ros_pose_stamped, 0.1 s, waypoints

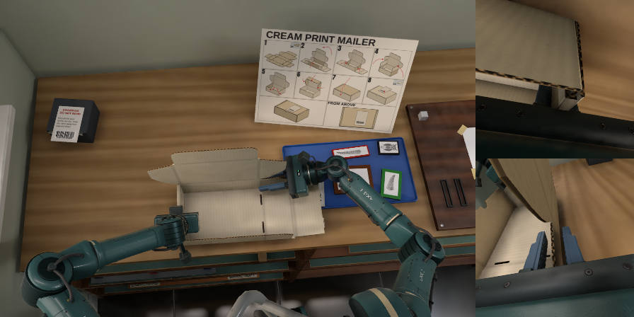R 507 -131 58, 18 94 -28, 98 -19 1, 25. L 481 113 23, 40 -11 -91, 21 98 -3, 10. Base. Camera 94 60 1298, 37 -11 -92, -27 -96 0
right_pose: {position: {x: 0.5074, y: -0.1311, z: 0.0585}, orientation: {x: -0.615, y: -0.513, z: -0.463, w: 0.379}}
right_gripper: {position: 0.0247}
left_pose: {position: {x: 0.4812, y: 0.1128, z: 0.0229}, orientation: {x: 0.098, y: 0.972, z: -0.035, w: 0.211}}
left_gripper: {position: 0.0095}
base: {forward: 0.0000, left: 0.0000, turn_left: 0.000}

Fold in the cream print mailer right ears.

right_pose: {position: {x: 0.5018, y: -0.1626, z: 0.0662}, orientation: {x: -0.614, y: -0.512, z: -0.463, w: 0.382}}
right_gripper: {position: 0.0304}
left_pose: {position: {x: 0.4812, y: 0.1142, z: 0.0112}, orientation: {x: 0.091, y: 0.972, z: -0.032, w: 0.213}}
left_gripper: {position: 0.0083}
base: {forward: 0.0002, left: 0.0002, turn_left: 0.000}
